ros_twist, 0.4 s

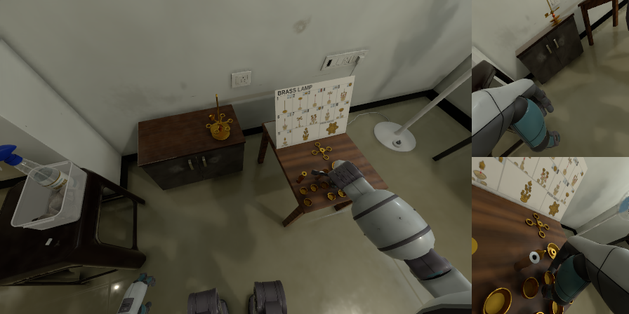R 530 -512 448, -17 -21 -96, 78 -62 0, 14, tips 22 33 153, 23 81 155, 9 54 86. L 200 339 336, -1 0 -100, -100 0 1, 45, tips 21 -25 153, 30 -91 154, 6 -91 154. Base. Head -7 58. Camera 246 -8 1214, 52 -6 -85, -12 -99 0

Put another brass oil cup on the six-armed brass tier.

right_twist: {linear: {x: 0.000, y: 0.000, z: 0.040}, angular: {x: 0.00, y: 0.00, z: 0.00}}
right_gripper: {position: 0.000}
right_thumb: {thumb_x: 0.000, thumb_y: 0.000, thumb_z: 0.000}
right_index: {index_x: 0.000, index_y: 0.000, index_z: 0.000}
right_middle: {middle_x: 0.000, middle_y: 0.000, middle_z: -0.012}
left_twist: {linear: {x: 0.000, y: 0.000, z: 0.000}, angular: {x: 0.00, y: 0.00, z: 0.00}}
left_gripper: {position: 0.046}
left_thumb: {thumb_x: 0.000, thumb_y: 0.000, thumb_z: 0.000}
left_index: {index_x: 0.000, index_y: 0.000, index_z: 0.000}
left_middle: {middle_x: 0.000, middle_y: 0.000, middle_z: 0.000}
cmd_vel: {linear: {x: 0.000, y: 0.000}, angular: {z: 0.000}}
head: {pan: 0.00, tilt: 0.00}
